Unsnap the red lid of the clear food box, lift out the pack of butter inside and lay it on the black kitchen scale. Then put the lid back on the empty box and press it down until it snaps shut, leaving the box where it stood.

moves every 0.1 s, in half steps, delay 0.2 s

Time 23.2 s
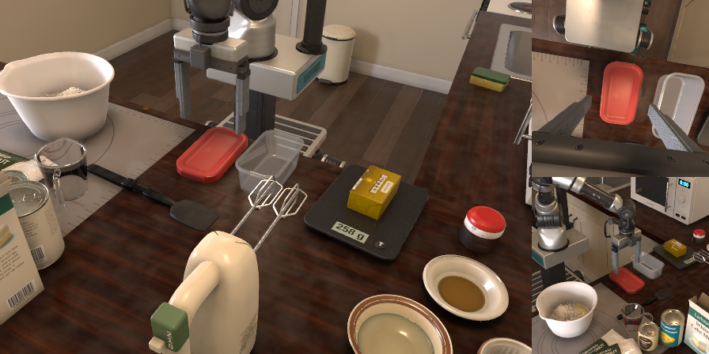C536 R481615451500600500591500458114e455505526

R499554498
R500584500
R500596500e478536452
R501586502
R500566500500500500500
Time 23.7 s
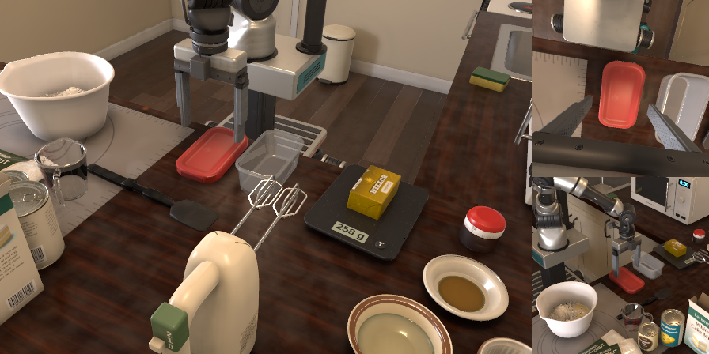C536 R481622451500600500591500457111e454507522

R500540500
R500520500
hold
hold
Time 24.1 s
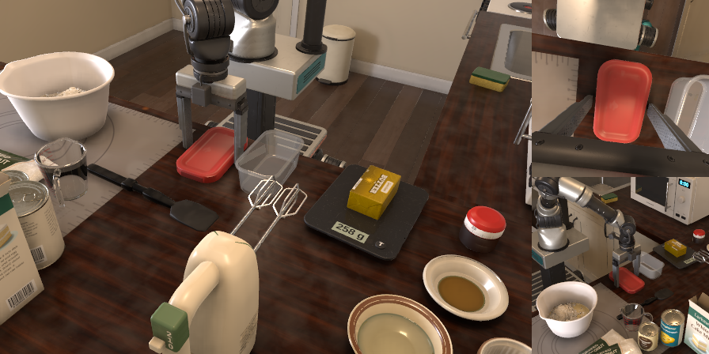C536 R481634451500600500590500457111e451512516

hold
R500500500500500500477
hold
hold
